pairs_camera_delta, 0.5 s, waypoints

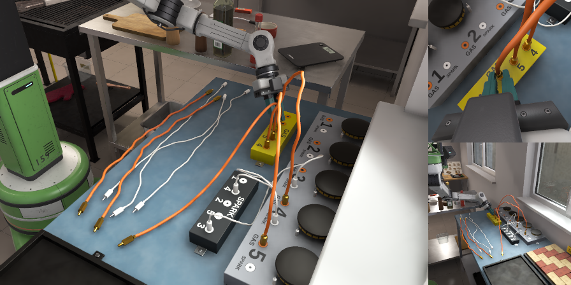R 190 -73 1148, 22 98 3, -93 22 -30, 13. Base. Camera 721, 1 -79 -61

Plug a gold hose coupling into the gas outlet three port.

position x=-1 y=+10 z=+8 rotation rx=-0.1 ry=+0.0 rz=+0.0 grip=-13 | base forward=+0 left=+0 turn_left=+0.0
